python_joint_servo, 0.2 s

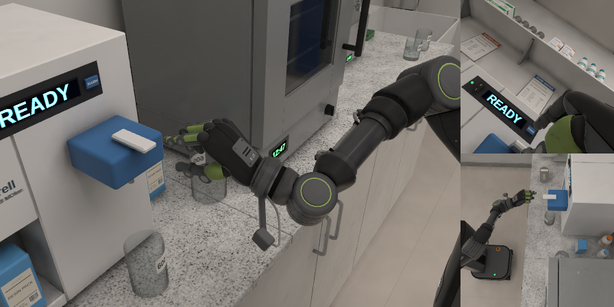R joints 139 -3 68 96 25 75 -62, 513 228 378, 92 21 -34, 34 8 94, 20, tips 16 26 113, 18 73 113, 6 50 71, -12 46 64, -26 44 58. Torso joints 781. Camera 117 624 747, 50 -67 -56, -81 -59 -1
arm.servo_j([2.423, -0.057, 1.193, 1.674, 0.444, 1.318, -1.086])
arm.gripper.move(0.020)
arm.move_thumb(0.016, 0.026, 0.113)
arm.move_index(0.018, 0.073, 0.113)
arm.move_middle(0.006, 0.050, 0.071)
arm.move_ring(-0.012, 0.046, 0.064)
arm.move_little(-0.026, 0.044, 0.058)
torso.move(0.781)

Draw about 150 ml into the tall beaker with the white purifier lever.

arm.servo_j([2.410, -0.062, 1.180, 1.649, 0.433, 1.298, -1.083])
arm.gripper.move(0.019)
arm.move_thumb(0.016, 0.027, 0.113)
arm.move_index(0.018, 0.074, 0.114)
